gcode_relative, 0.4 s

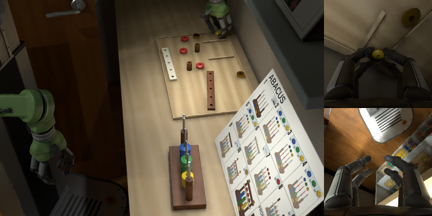R 168 -184 43, 0 0 -100, 46 89 0, 30, tips 18 -23 146, 18 23 147, -18 23 147, -18 -23 147. L 470 687 34, 10 16 -98, -85 53 0, 20, tips 18 18 147, 18 -19 147, -18 -18 147, -18 18 147. Base. Camera 721 -854 982, -24 71 -66, 96 29 -4

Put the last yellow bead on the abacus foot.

T1 G91 G1 X0.0 Y0.0 Z0.0 A0.0 B0.0 C0.0 S30.1
T2 G91 G1 X-0.3 Y0.5 Z-8.0 A0.0 B0.0 C0.0 S7.3
T2 M100 (thumb) 0.0 -1.1 -0.1
T2 M100 (index) 0.0 3.1 -2.2
T2 M100 (middle) 0.0 3.0 -2.0
T2 M100 (ring) 0.0 -3.1 -2.0
